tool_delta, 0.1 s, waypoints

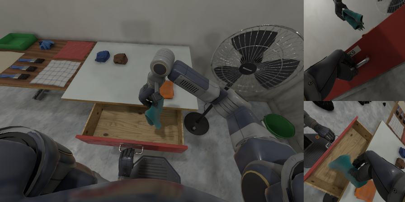R 8 466 280, 39 92 -3, -92 39 8, 5, tips 16 39 123, 20 60 126, 3 58 125, -13 53 121, -28 54 109. L -116 742 113, 7 67 74, -6 75 -66, 0, tips 15 -39 123, 19 -54 124, 4 -53 123, -12 -55 122, -29 -60 110. Base. Head 5 57. Camera 1432, 0 84 54, 100 0 0

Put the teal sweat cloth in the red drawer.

R499503506498501500495t502521491i499484494m501493497r500500500l500500500 L500500499500500500500t500499499i500499500m500499500r500499500l500499500 B500500500 E496500
